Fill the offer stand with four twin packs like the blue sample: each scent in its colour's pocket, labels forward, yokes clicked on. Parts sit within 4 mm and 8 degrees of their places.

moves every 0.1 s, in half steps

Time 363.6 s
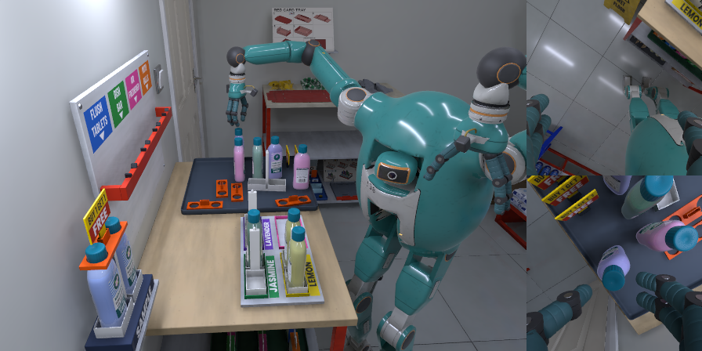C528 R477612583500600498456498410045t500469646i512530647m488530647e547554610 L602586407499600500441500581126t500575645i512426647m488426647e676531396

R500516504503502501500
hold
R500500500500500500500
hold
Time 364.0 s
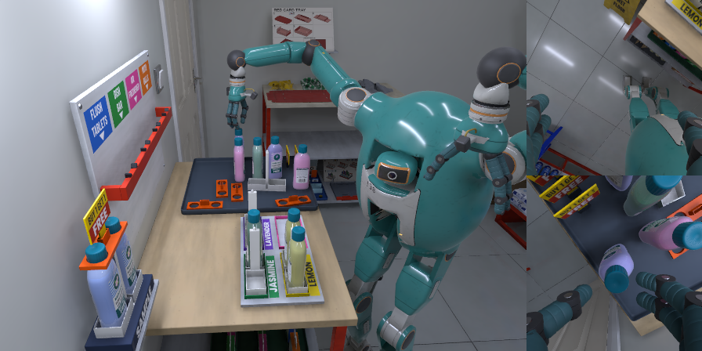C528 R477614583500600499456499410045t500469646i512530647m488530647e547554610 L602586407499600500441500581126t500575645i512426647m488426647e676531396

hold
R499508498
R499518498t500504500i500496500m500496500
R500526500t500508498i500494499m500495499
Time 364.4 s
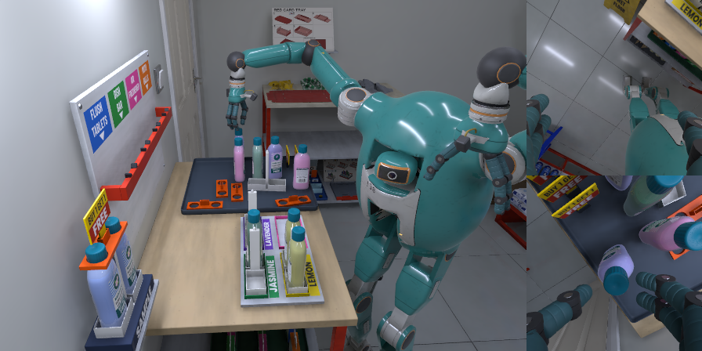C528 R477616583500600499456499410043t500469646i512530647m488530647e547554610 L602586407499600500441500581126t500575645i512426647m488426647e676531396

R500530500t500503500i500497500m500497500
R500526500t500509500i500490500m500491500
R500520500t500509500i500490500m500489500
R500512500t500505499i500496499m500497499
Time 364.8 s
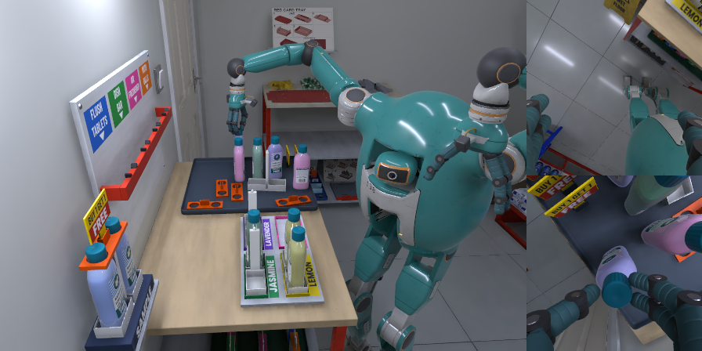C528 R477621583500600499456499410025t500479645i512521647m488521646e546554610 L602586407499600500441500581126t500575645i512426647m488426647e676531396

Rt500513495i500490496m500491497
Rt500523490i500483493m500484494
Rt500526487i500479491m500480492
Rt500526487i500478491m500479492
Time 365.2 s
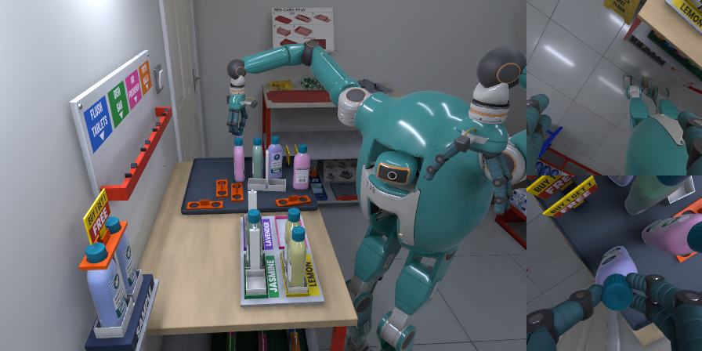C528 R477622583500600499456499410020t500482644i512519646m488519645e546554610 L602586407499600500441500581126t500575645i512426647m488426647e676531396

hold
hold
R500486500
R500468500
R504438499501500504500
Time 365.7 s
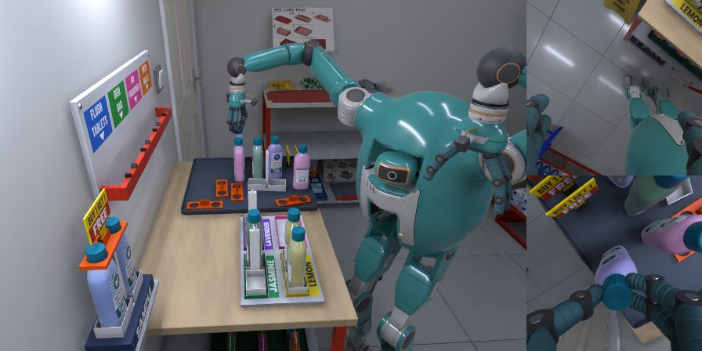C528 R477620583500600499456499410020t500482644i512519646m488519645e547554610 L602586407499600500441500581126t500575645i512426647m488426647e676531396

R511410500500500506500e520498507
R521388498498500511500e535498512
R528378496498500518500e541496512
R534378483497500520500
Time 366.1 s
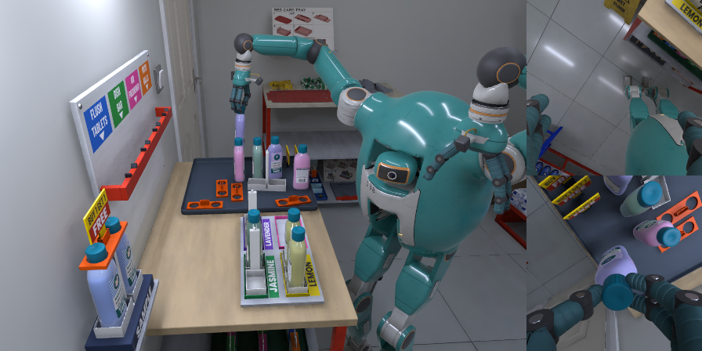C528 R481596583491600498456494410020t500482644i512519646m488519646e554553612 L602586407499600500441500581126t500575645i512426647m488426647e676531396

R537386469495500519500
R536406450492500518500
R532428434489500515500
R528456416488498509500
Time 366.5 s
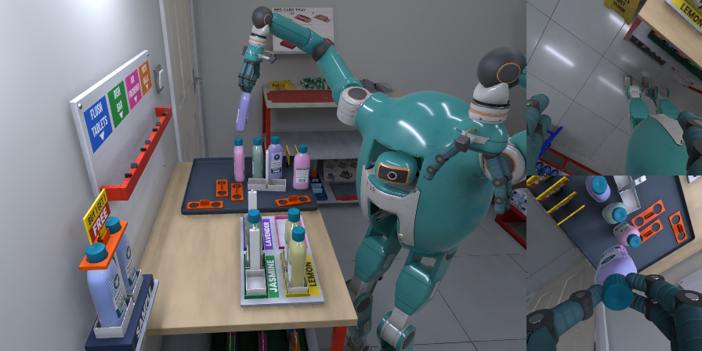C528 R489575573477597493458483411020t500482644i512519646m488519646e558552613 L602586407499600500441500581126t500575645i512426647m488426647e676531396

R521478404487498505500
R516490395487498501500
R511496391488498496500
R506500388487498494500
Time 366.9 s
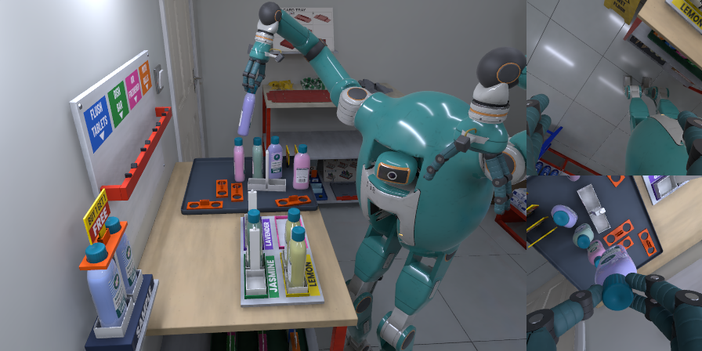C528 R493572551476596485459476412020t500482644i512519646m488519646e549552610 L602586407499600500441500581126t500575645i512426647m488426647e676531396

R504500387489498494500
R505498385491498493500
R505500385493498492500
R504498383493498494500e394526419
